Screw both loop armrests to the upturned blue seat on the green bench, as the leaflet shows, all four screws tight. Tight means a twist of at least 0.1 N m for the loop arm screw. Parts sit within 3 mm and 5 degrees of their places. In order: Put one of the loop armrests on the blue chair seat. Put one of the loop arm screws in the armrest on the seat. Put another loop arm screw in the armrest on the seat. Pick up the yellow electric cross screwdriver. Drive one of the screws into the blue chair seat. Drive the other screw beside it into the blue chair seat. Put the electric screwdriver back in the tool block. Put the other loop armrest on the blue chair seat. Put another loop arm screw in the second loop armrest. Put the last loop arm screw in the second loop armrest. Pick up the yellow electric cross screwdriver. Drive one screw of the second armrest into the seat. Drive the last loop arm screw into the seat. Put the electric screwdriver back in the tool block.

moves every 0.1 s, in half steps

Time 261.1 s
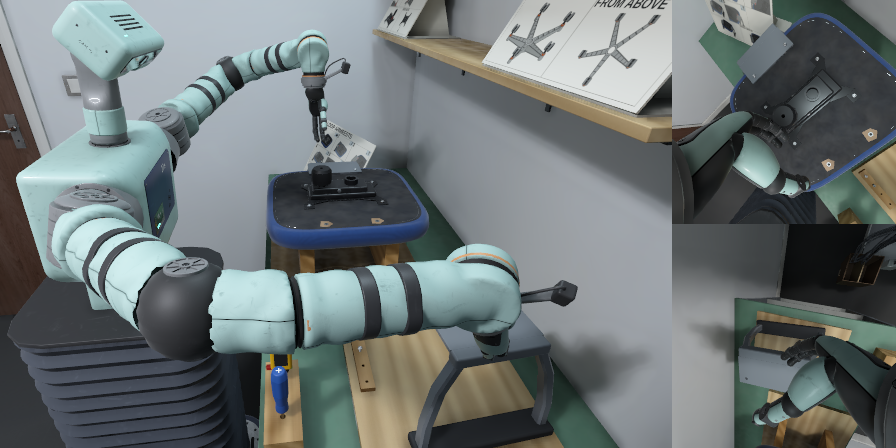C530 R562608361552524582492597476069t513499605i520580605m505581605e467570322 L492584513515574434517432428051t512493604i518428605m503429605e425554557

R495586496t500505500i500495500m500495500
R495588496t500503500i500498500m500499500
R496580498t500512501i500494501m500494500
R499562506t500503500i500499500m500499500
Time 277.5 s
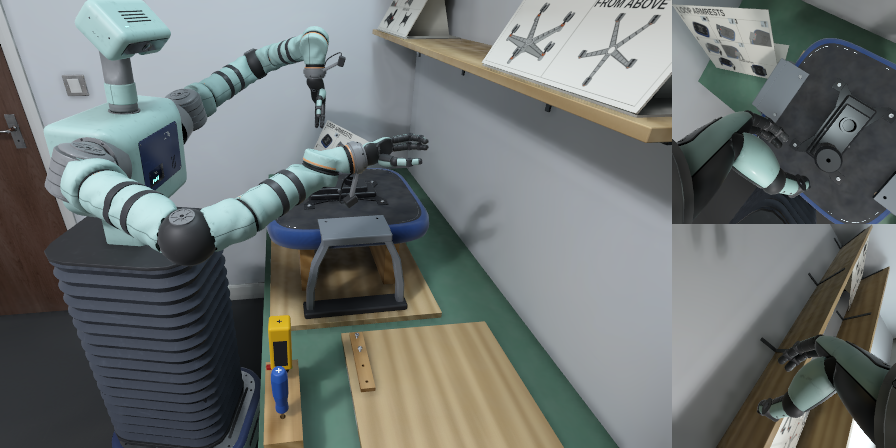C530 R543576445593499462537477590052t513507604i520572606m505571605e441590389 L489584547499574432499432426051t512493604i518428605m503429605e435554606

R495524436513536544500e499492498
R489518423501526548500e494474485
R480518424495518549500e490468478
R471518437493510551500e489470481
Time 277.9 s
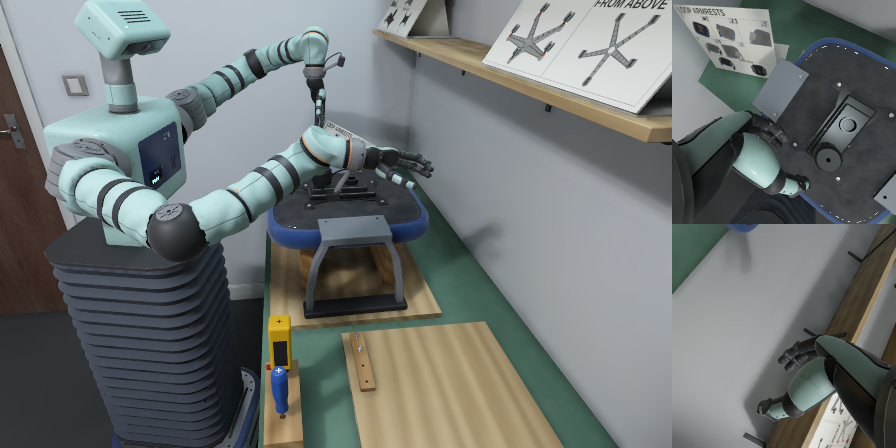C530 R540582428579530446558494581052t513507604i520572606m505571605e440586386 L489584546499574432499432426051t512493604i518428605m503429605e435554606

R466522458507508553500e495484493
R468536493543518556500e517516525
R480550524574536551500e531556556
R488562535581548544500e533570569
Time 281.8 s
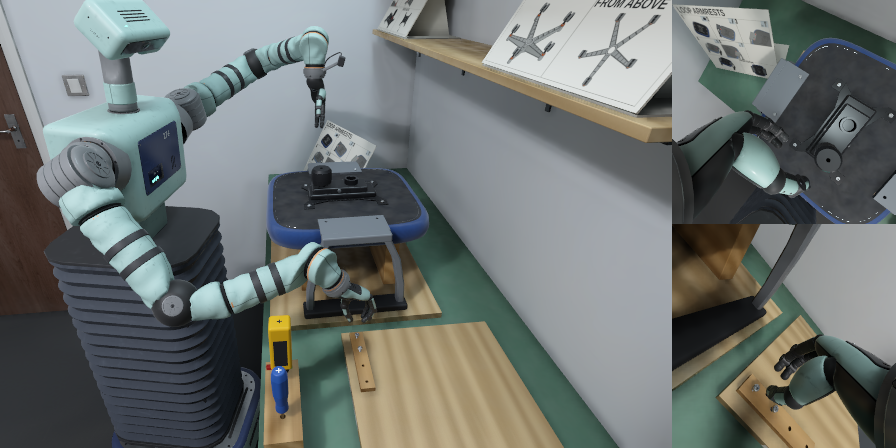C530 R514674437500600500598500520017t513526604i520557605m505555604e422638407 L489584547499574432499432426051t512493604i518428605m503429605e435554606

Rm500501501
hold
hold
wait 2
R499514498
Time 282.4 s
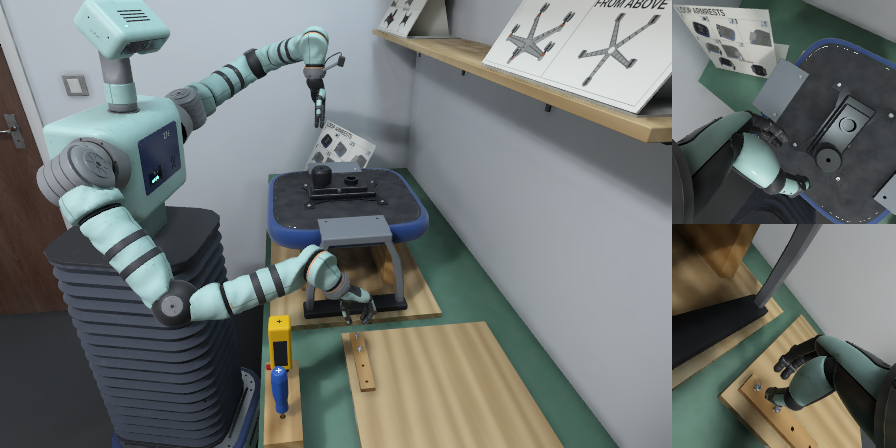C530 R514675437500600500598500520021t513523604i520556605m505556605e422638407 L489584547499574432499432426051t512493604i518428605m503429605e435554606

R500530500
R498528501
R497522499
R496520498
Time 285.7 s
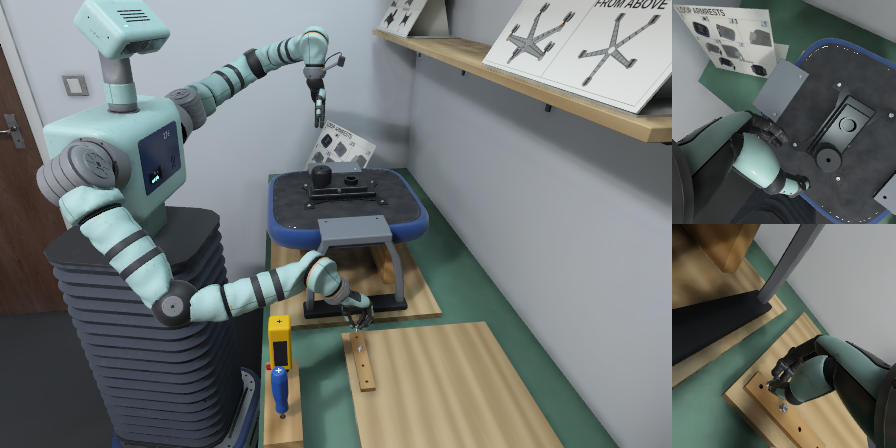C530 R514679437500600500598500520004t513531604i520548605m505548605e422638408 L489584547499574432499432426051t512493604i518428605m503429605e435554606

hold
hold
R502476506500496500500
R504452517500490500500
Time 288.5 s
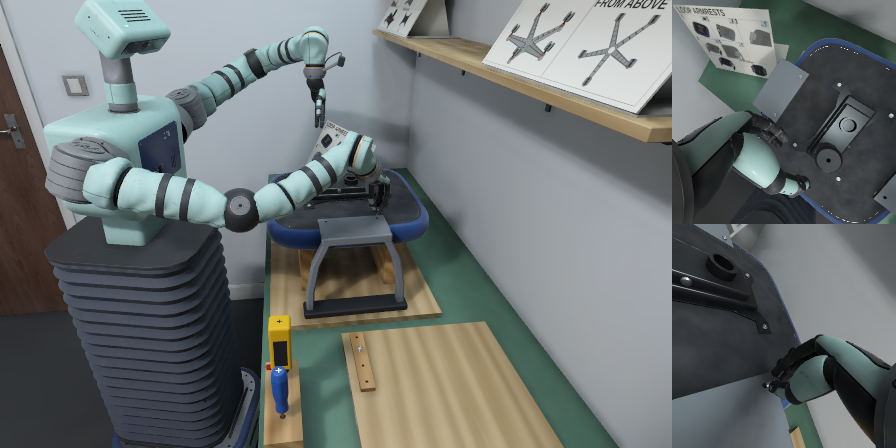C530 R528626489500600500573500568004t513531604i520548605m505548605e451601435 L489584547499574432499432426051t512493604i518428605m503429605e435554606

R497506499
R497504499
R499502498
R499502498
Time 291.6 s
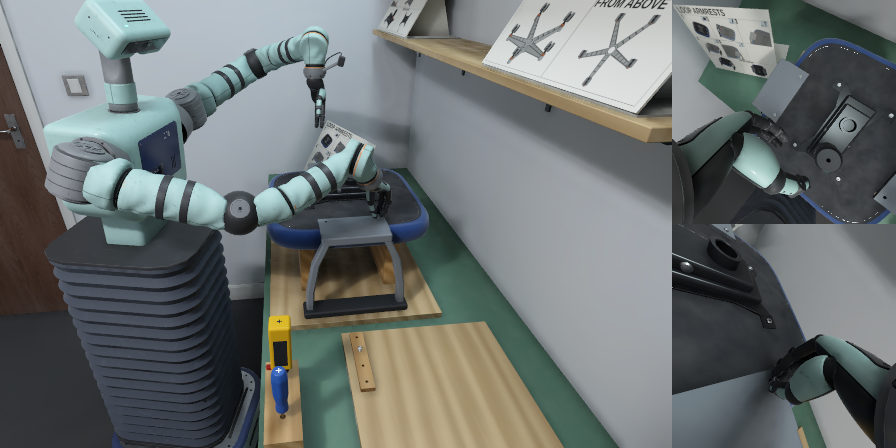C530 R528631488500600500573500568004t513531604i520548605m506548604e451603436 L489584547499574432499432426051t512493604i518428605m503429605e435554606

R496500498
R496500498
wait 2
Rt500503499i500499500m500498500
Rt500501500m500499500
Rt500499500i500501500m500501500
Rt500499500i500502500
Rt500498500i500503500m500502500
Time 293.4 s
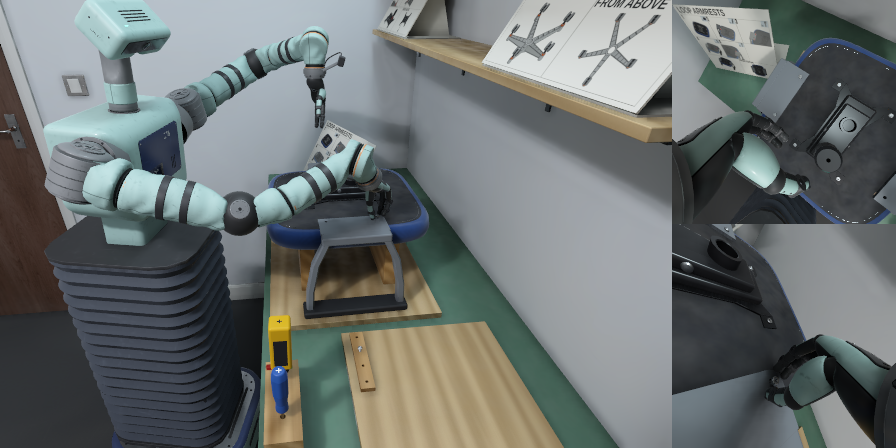C530 R528631488500600500573500568021t512522605i520556606m506556605e451603435 L489584547499574432499432426051t512493604i518428605m503429605e435554606

R491466480500506500500
R488460462500510500500
R485460440500514500500e498502448
R480476421500520500500e493514432
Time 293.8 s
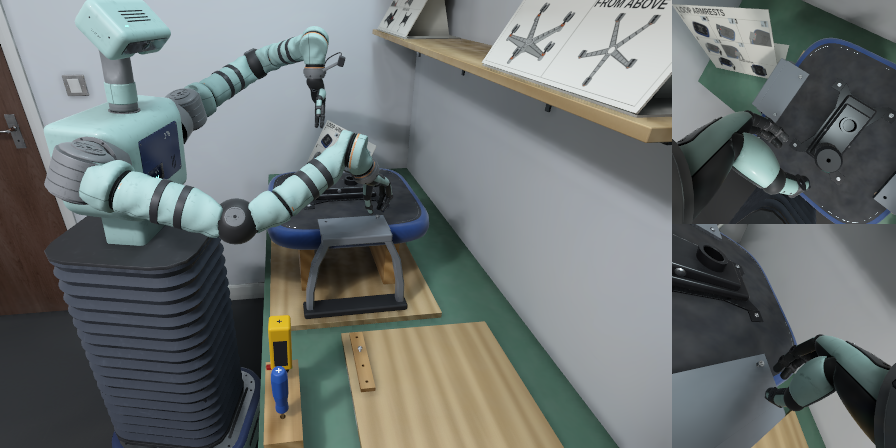C530 R526622478501600500579500561021t512522604i520556606m506556606e451603428 L489584547499573432499432427051t512493604i518428605m503429605e435554606

R478498408500526500500
R478522408500528500500
R480542414501530502500
R480556421501530502500
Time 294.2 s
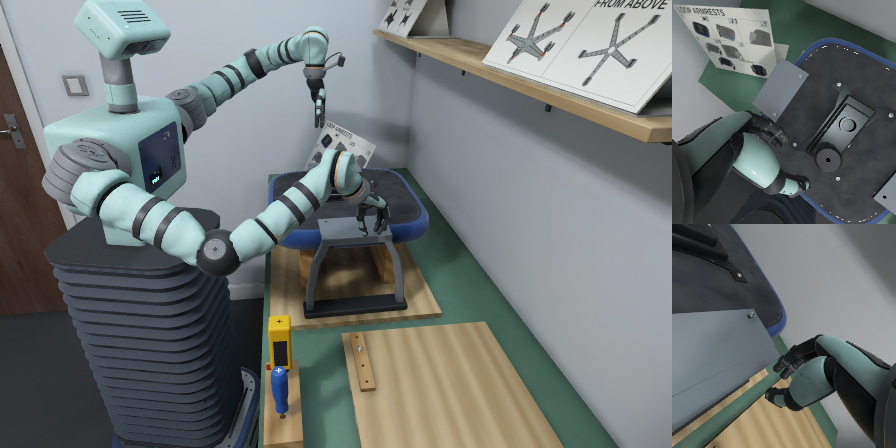C530 R522629459500600500591499542021t512522604i520556606m506556606e445612413 L489584547499574432499432426051t512493604i518428605m503429605e435554606

R481562426498528501500
R483566429498526501500
R485572433500528500500
R485576435500528500500
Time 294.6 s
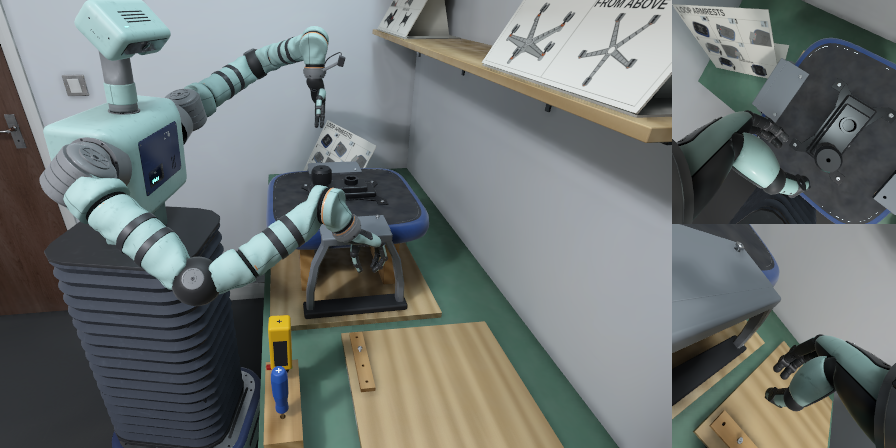C530 R519643445500600500597500524021t512522604i520556606m506556606e436622404 L489584547499574432499432426051t512493604i518428605m503429605e435554606

R484578441500528500500
R485578447500528500500
R487580449500528500500
R487576453499526498500
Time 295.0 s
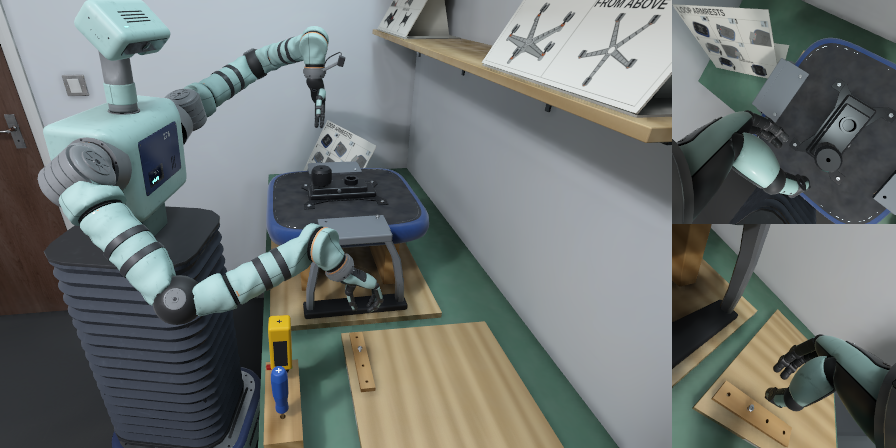C530 R516664431500600500600500500021t512522604i520556606m506556606e427630400 L489584547499574432499432426051t512493604i518428605m503429605e435554606

R488568462497522499500
R491552472498516501500
R495534482500512500500
R496516491
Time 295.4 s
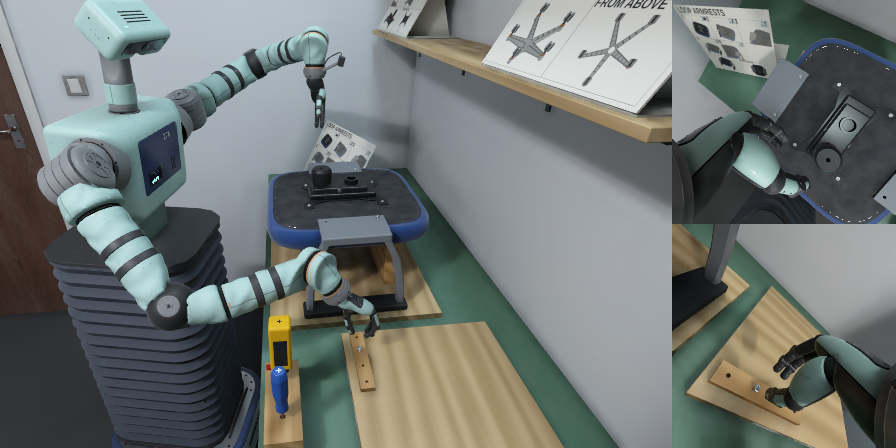C530 R515674426500600500599500489021t512522604i520556606m506556606e423634401 L489584547499574432499432426051t512493604i518428605m503429605e435554606

hold
hold
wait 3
R499498503
hold
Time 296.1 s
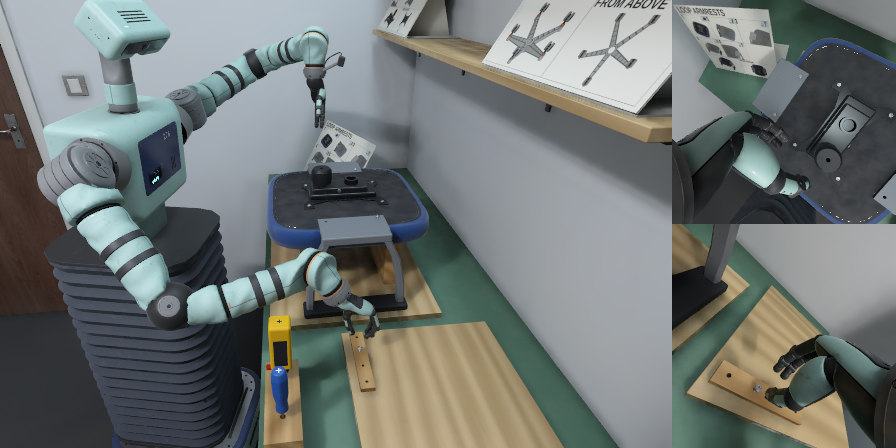C530 R515675426500600500599500488021t512522604i520556606m506556606e423635401 L489584547499574432499432426051t512493604i518428605m503429605e435554605

R499496498
hold
hold
R497516499
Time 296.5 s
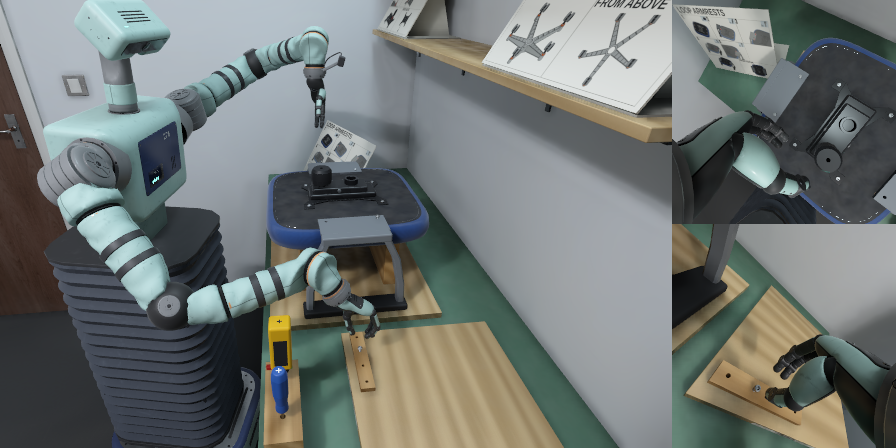C530 R515675426500600500599500488021t512522604i520556606m506556606e423635401 L489584547499574432499432426051t512493604i518428605m503429605e435554606

R497532499
R499530498
R498524497
R497520499502500499500
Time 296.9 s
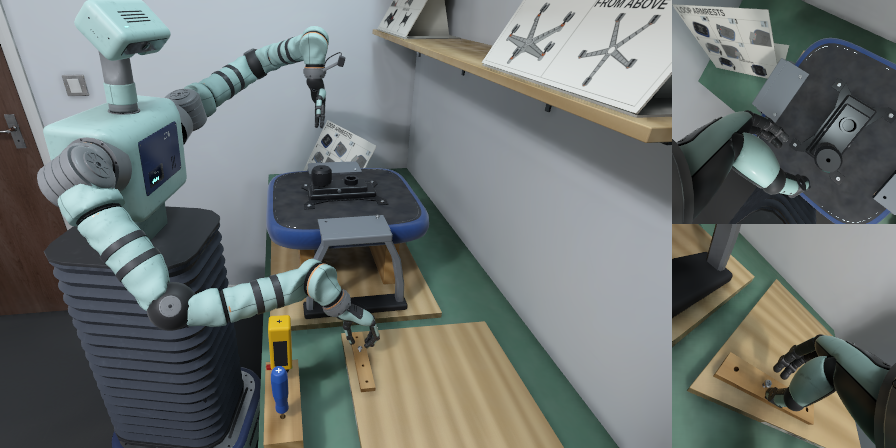C530 R515682426500600500599500488021t512522604i520556606m506556606e422636402 L489584547499574432499432426051t512493604i518428605m503429605e435554606

R497518499
R497514499
R497512499
R497510499
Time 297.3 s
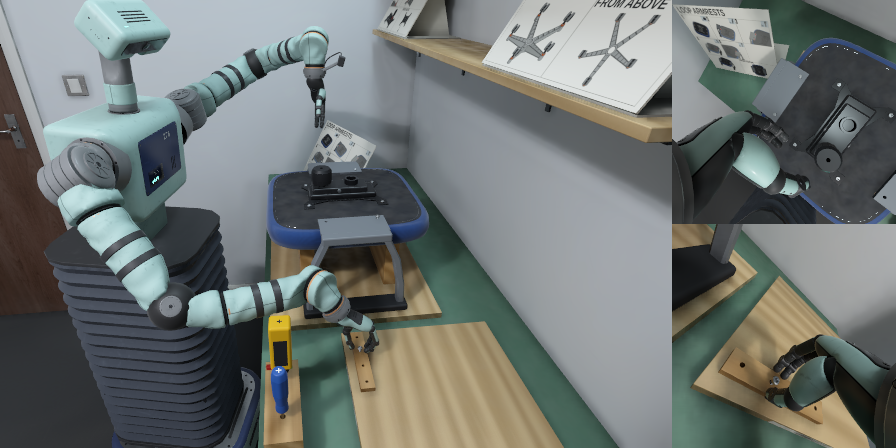C530 R515686426500600500599500488021t512522604i520556606m506556606e422636403 L489584547499574432499432426051t512493604i518428605m503429605e435554606

R497506499
hold
hold
R497496499t500505500i500494500m500495500
R499492498
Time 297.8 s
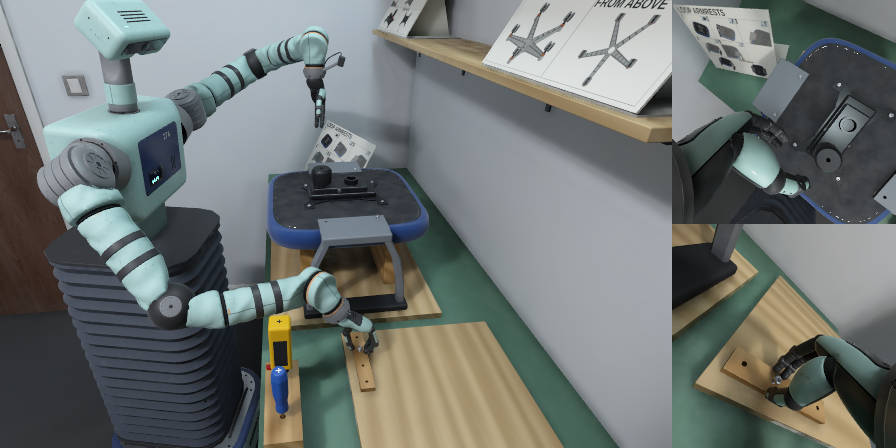C530 R515687426500600500599500488017t512524604i520553606m506554606e422637403 L489584547499574432499432426051t512493604i518428605m503429605e435554605

Ri500498499m500494499
Rt500504500m500496499
Rt500504500i500503500m500497500
Rt500501500i500497500m500499500
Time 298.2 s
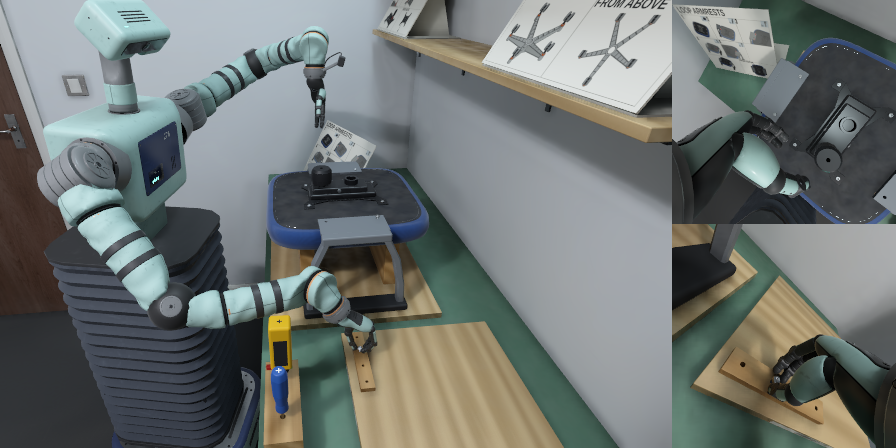C530 R515686426500600500599500488010t513529604i520553605m506549605e422637403 L489584547499574432499432426051t512493604i518428605m503429605e435554605

Rt501504498i499494499m500498499
Rt500501500i500496500m500499500
Rt500502500i500501500
Rt500505499i500500499m500498500
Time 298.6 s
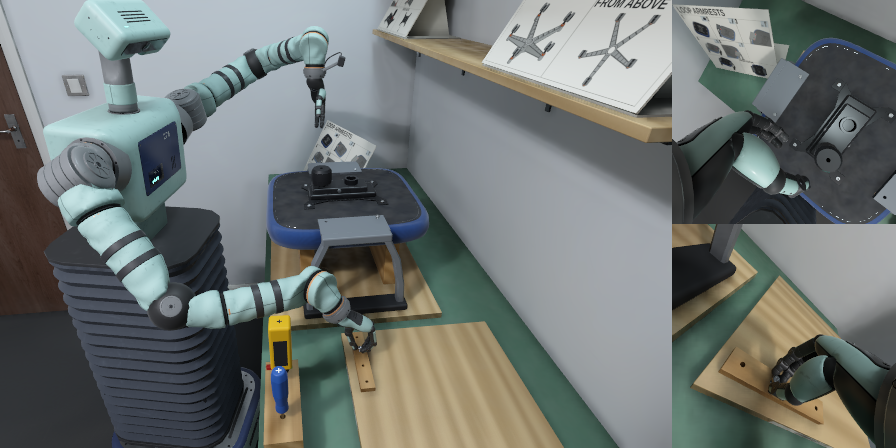C530 R515686426500600500599500488006t513530604i520550605m506548605e422636403 L489584547499574432499432426051t512493604i518428605m503429605e435554606

Ri499499499
Rt500503499
R497496499
R497492499
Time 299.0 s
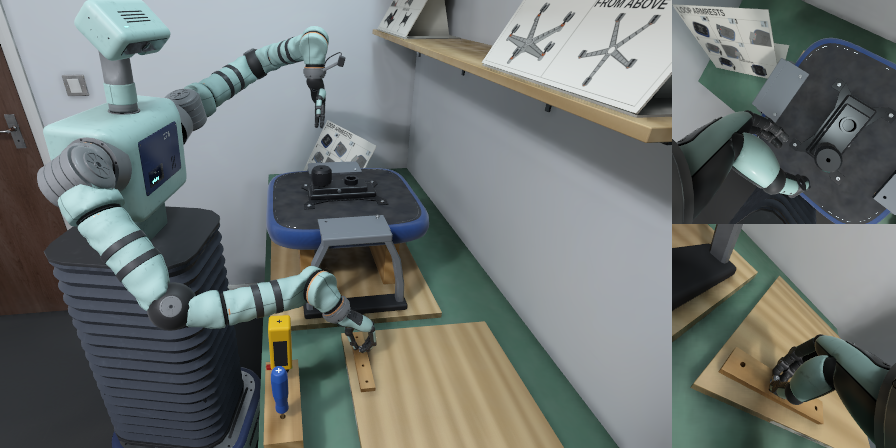C530 R515686426500600500599500488005t513532604i520550605m506547605e422637403 L489584547499574432499432426051t512493604i518428605m503429605e435554605

R497488499
R497482499i500498500
R497480499
R498478501
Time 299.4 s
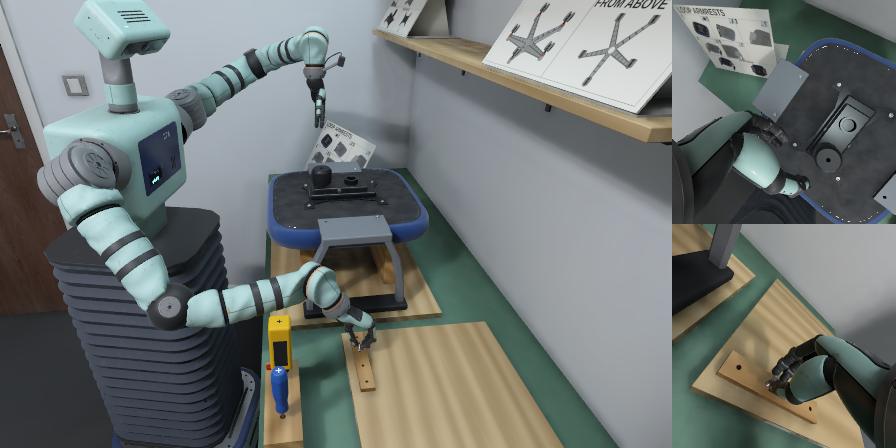C530 R515683426500600500599500488004t513532604i520550605m506547605e422636402 L489584547499574432499432426051t512493604i518428605m503429605e435554606

R500476500
R499474498
R497478499
R497486499
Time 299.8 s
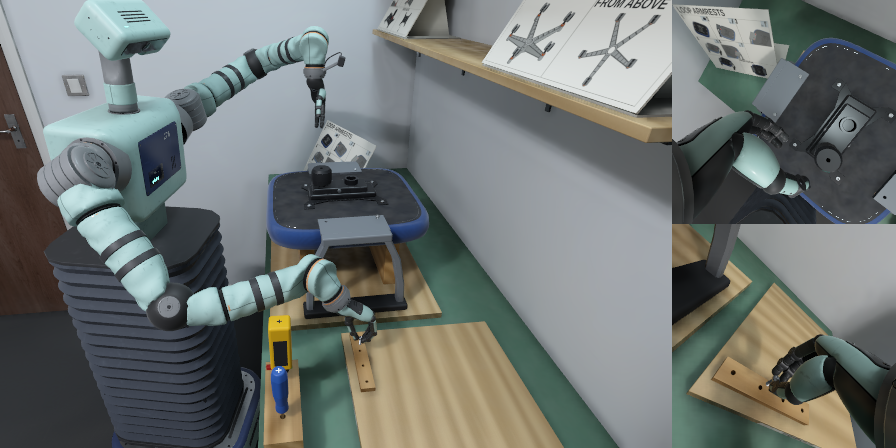C530 R515678426500600500599500488004t513532604i520550605m506547605e422636402 L489584547499574432499432426051t512493604i518428605m503429605e435554605

hold
hold
hold
R494474509500494500500
R490448521500484500500
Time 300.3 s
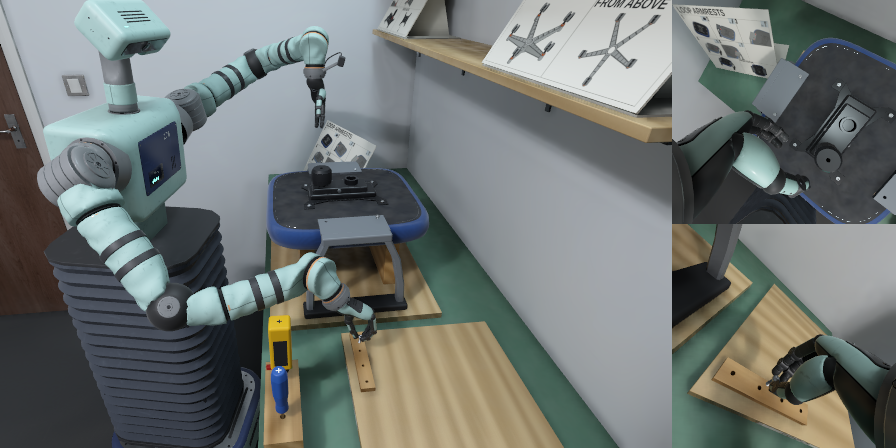C530 R515678426500600500599500489004t513532604i520550605m506547605e422635401 L489584547499574432499432426051t512493604i518428605m503429605e435554605

R487428531500476500500
R484414537500472500500t501504499m499498499
R483406543500468500500i500498499
R483406546500466500500t501505499i500497499
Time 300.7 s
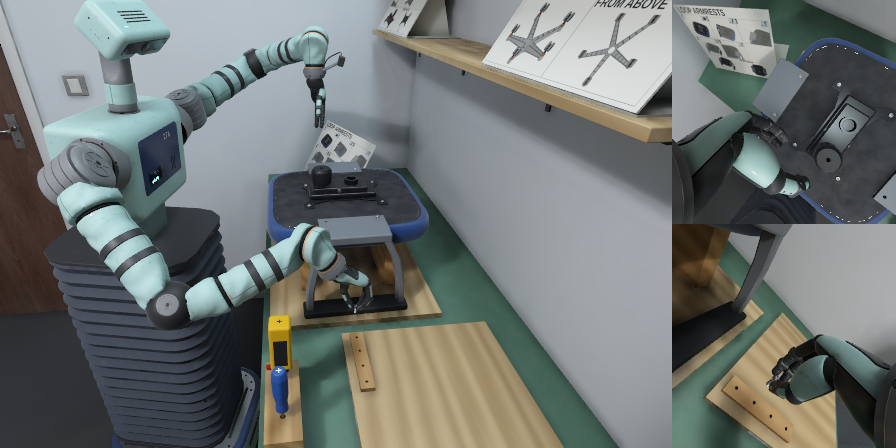C530 R512659435501600500599499511004t513532604i520550605m505546605e424632398 L489584547499574432499432426051t512493604i518428605m503429605e435554606

R482406551501466502500
R478408556501466502500t500504499i499497499
R476414560500466500500
R475418566500464500500
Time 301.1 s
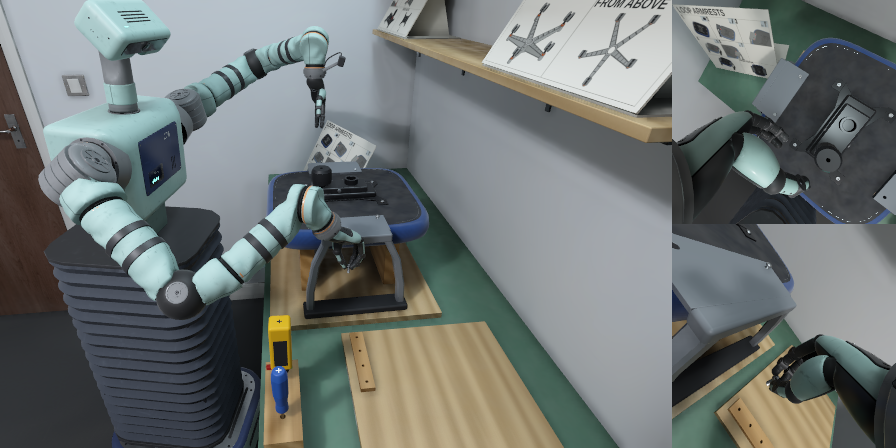C530 R507639447501600500593499536003t513533604i520550605m505546604e431625399 L489584547499574432499432426051t512493604i518428605m503429605e435554605

R473422570501464502500
R472430575501464502500
R470442584501462502500
R468456587501464502500t500503499
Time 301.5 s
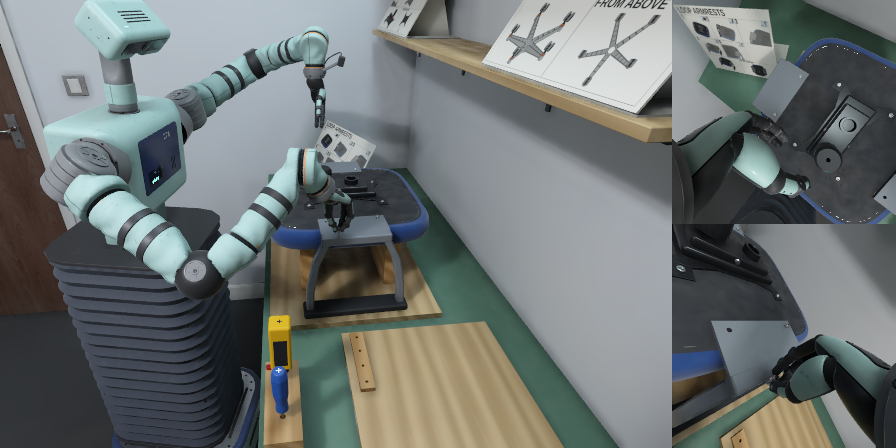C530 R502625464501600500579500561003t512533604i520550605m505546604e439617404 L489584547499574432499432426051t512493604i518428605m503429605e435554605

R467478586500466500500
R468496580500470500500
R476506560501478502500
R483510538503486501500t501502499m501500500
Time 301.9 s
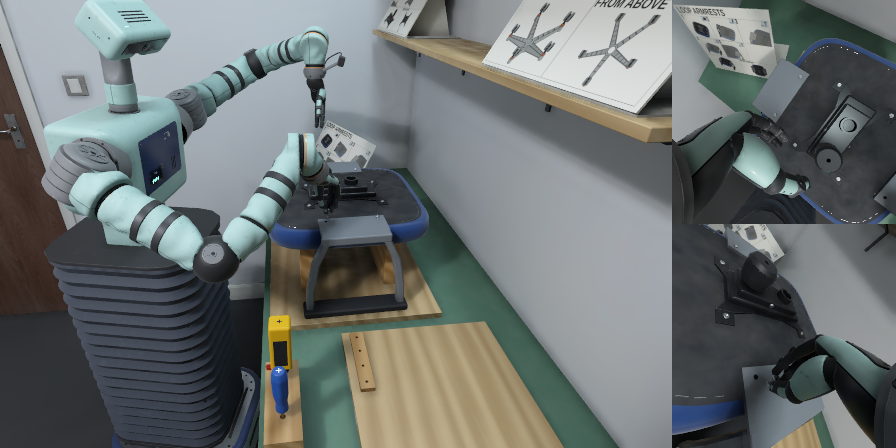C530 R495623481500600499564501577003t512533604i520550605m505546604e443615412 L489584547499574432499432426051t512493604i518428605m503429605e435554605

R490506517
R495500503
Rm500500501
hold
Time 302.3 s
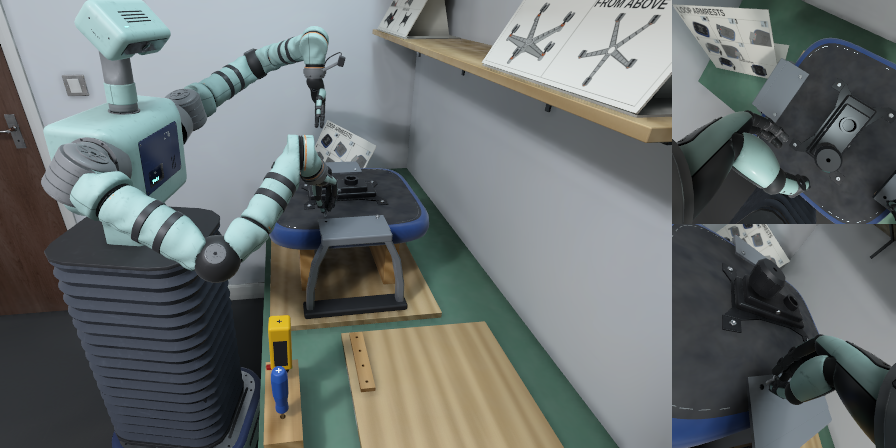C530 R494624484500600500562500579004t513532604i520550605m506546605e443616413 L489584547499574432499432426051t512493604i518428605m503429605e435554605

hold
R497496499500498500500
R498500497
R497506495
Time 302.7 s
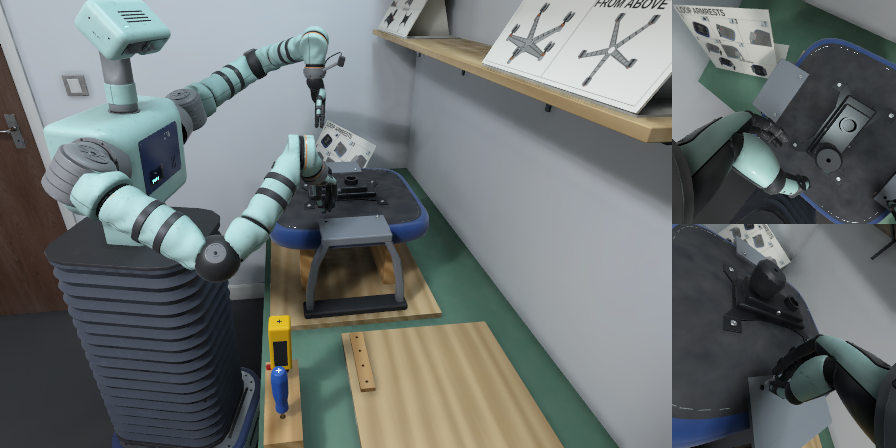C530 R494624484500600500561500579004t513532604i520550605m505546605e443616413 L489584547499574432499432426051t512493604i518428605m503429605e435554606

R497510495
R498510497
R501508497
R502504499
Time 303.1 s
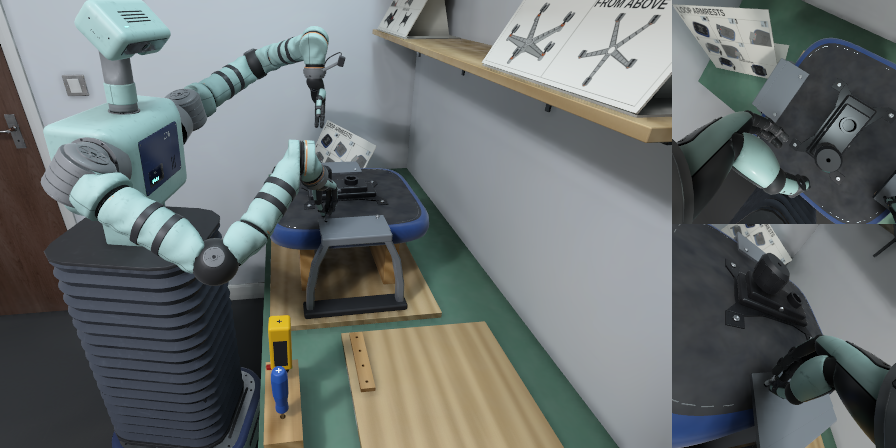C530 R495627484500600500561500579004t513532604i520550605m505546605e442618413 L489584547499574432499432426051t512493604i518428605m503429605e435554606

R500502500
R499502498
R498502497
hold
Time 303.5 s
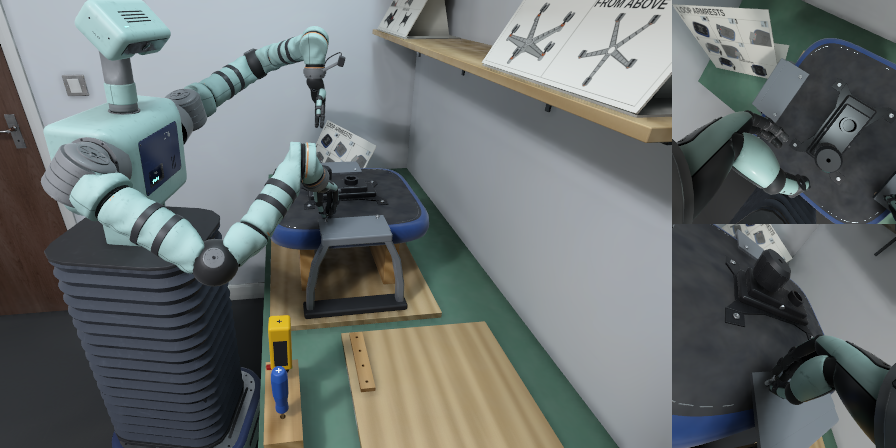C530 R495629484500600500561500579004t513532604i520550605m505546605e442618413 L489584547499574432499432426051t512493604i518428605m503429605e435554606

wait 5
R496498498
hold
hold
hold
R499498498t500503500i500498500m500499499
R500498500
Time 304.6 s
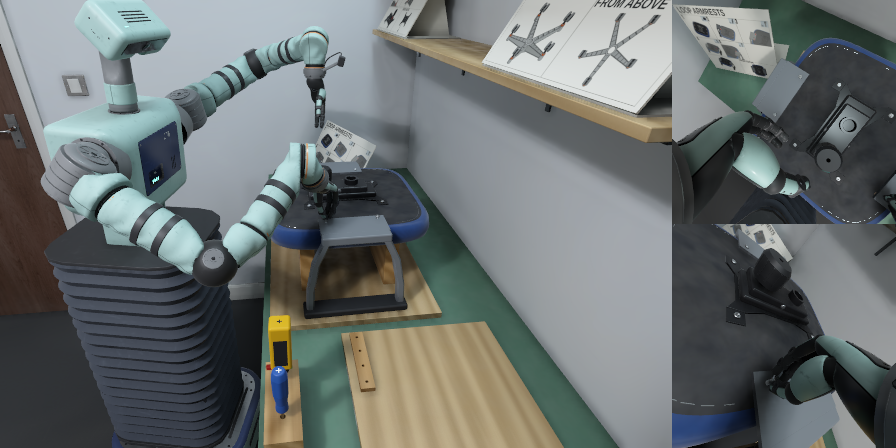C530 R495629484500600500561500579004t512532604i520550605m505546605e442619413 L489584547499574432499432426051t512493604i518428605m503429605e435554606

R498498501
R498498501
R499500498m500499500
R499500498t500502499
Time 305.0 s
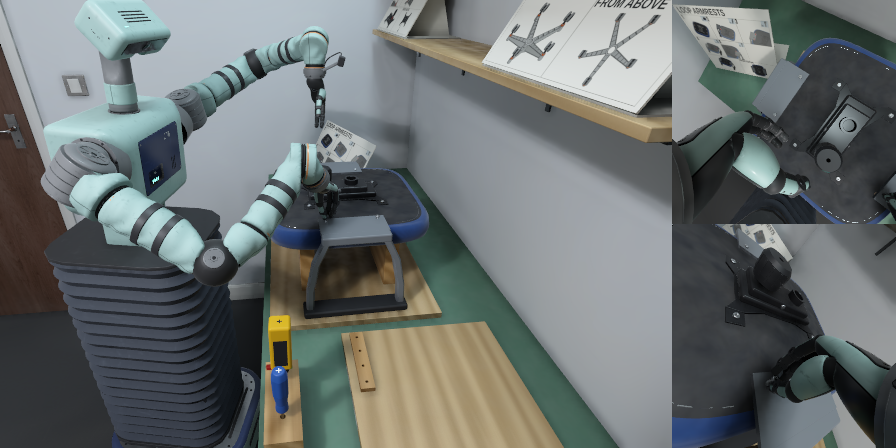C530 R495629484500600500561500579003t512532604i520550606m505546605e442619414 L489584547499574432499432426051t512493604i518428605m503429605e435554606

R499500498t500501499
R497502499m500501500
Rt500501500
R496500498t500501500
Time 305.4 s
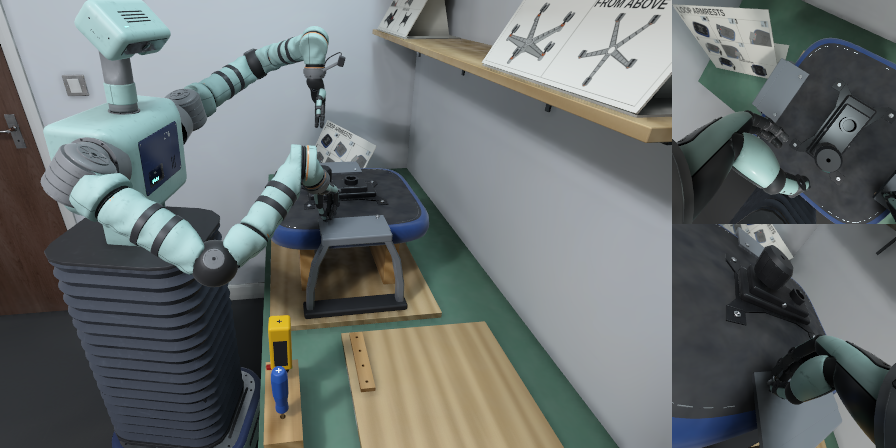C530 R495630484500600500561500579004t512531604i520550605m505546605e442619414 L489584547499574432499432426051t512493604i518428605m503429605e435554606

hold
R499498498m500499500
Ri500499500
hold
